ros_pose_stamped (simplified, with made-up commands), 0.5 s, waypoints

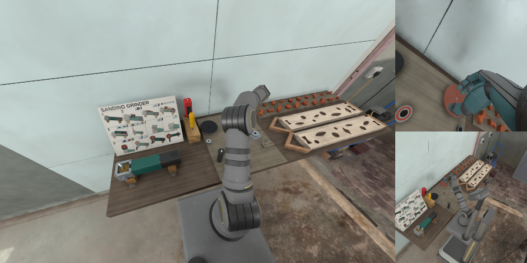R 553 -295 135, -1 0 -100, 98 -19 -1, 32, tips 13 17 105, 18 62 105, 4 62 105. Base. Camera 15 138 674, 63 -17 -76, -27 -96 0
pose: {position: {x: 0.5528, y: -0.2950, z: 0.1350}, orientation: {x: -0.772, y: -0.635, z: 0.002, w: 0.005}}
gripper: {position: 0.0322}
thumb: {thumb_x: 0.0129, thumb_y: 0.0169, thumb_z: 0.1047}
index: {index_x: 0.0179, index_y: 0.0617, index_z: 0.1053}
middle: {middle_x: 0.0035, middle_y: 0.0616, middle_z: 0.1054}
base: {forward: 0.0000, left: 0.0000, turn_left: 0.000}

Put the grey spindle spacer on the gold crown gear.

pose: {position: {x: 0.5373, y: -0.4039, z: 0.0562}, orientation: {x: -0.843, y: -0.537, z: -0.003, w: 0.002}}
gripper: {position: 0.0323}
thumb: {thumb_x: 0.0130, thumb_y: 0.0170, thumb_z: 0.1047}
index: {index_x: 0.0179, index_y: 0.0615, index_z: 0.1058}
middle: {middle_x: 0.0035, middle_y: 0.0624, middle_z: 0.1047}
base: {forward: -0.0001, left: 0.0001, turn_left: 0.000}
